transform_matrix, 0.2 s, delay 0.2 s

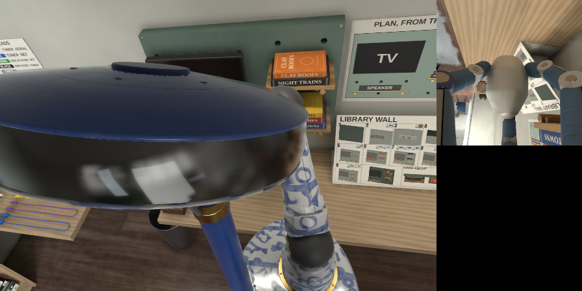R 454 91 256, 12 -55 -83, 94 -22 28, 49, tips 0 -34 146, 26 15 146, -29 17 146. Base. Camera -287 19 1186, 63 26 -73, 19 -96 -18
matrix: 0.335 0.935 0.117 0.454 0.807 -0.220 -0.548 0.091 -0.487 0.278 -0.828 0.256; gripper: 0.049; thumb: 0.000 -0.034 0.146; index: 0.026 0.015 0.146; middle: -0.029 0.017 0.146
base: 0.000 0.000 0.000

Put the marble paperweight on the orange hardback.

matrix: 0.335 0.935 0.117 0.453 0.806 -0.220 -0.550 0.092 -0.488 0.278 -0.827 0.256; gripper: 0.035; thumb: 0.000 -0.017 0.141; index: 0.008 0.002 0.138; middle: -0.012 0.004 0.139
base: 0.003 -0.048 0.000
